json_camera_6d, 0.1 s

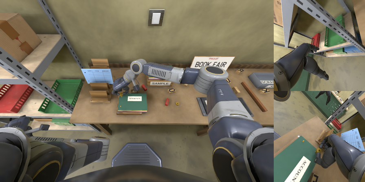R -100 22 647, -1 56 83, -99 13 -9, 8, tips 18 30 107, 18 61 109, 6 45 63, -10 42 56, -22 42 51. L -543 200 519, -34 58 74, 51 78 -37, 96, tips 15 12 123, 21 -106 124, 4 -106 125, -13 -107 122, -28 -104 102. Base. Head 0 56. Camera 627, 0 -56 -83
{"right": {"position": [-0.100, 0.022, 0.647], "rotation": [0.157, 0.818, -0.553, -0.988, 0.127, -0.093], "gripper": 0.008, "thumb": [0.018, 0.030, 0.107], "index": [0.018, 0.061, 0.109], "middle": [0.006, 0.045, 0.063], "ring": [-0.010, 0.042, 0.056], "little": [-0.022, 0.042, 0.051]}, "left": {"position": [-0.543, 0.200, 0.519], "rotation": [0.789, -0.254, 0.559, 0.511, 0.776, -0.369], "gripper": 0.096, "thumb": [0.015, 0.012, 0.123], "index": [0.021, -0.106, 0.124], "middle": [0.004, -0.106, 0.125], "ring": [-0.013, -0.107, 0.122], "little": [-0.028, -0.104, 0.102]}, "base": [0.000, 0.000, 0.000], "head": [0.001, 0.977]}

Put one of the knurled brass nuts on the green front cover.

{"right": {"position": [-0.101, 0.028, 0.657], "rotation": [0.157, 0.818, -0.553, -0.988, 0.128, -0.092], "gripper": 0.000, "thumb": [0.018, 0.036, 0.104], "index": [0.019, 0.054, 0.105], "middle": [0.006, 0.045, 0.063], "ring": [-0.010, 0.041, 0.057], "little": [-0.022, 0.042, 0.051]}, "left": {"position": [-0.543, 0.200, 0.519], "rotation": [0.789, -0.254, 0.559, 0.511, 0.776, -0.368], "gripper": 0.096, "thumb": [0.015, 0.012, 0.123], "index": [0.021, -0.106, 0.124], "middle": [0.004, -0.106, 0.125], "ring": [-0.013, -0.107, 0.122], "little": [-0.028, -0.104, 0.102]}, "base": [0.000, 0.000, 0.000], "head": [0.001, 0.977]}
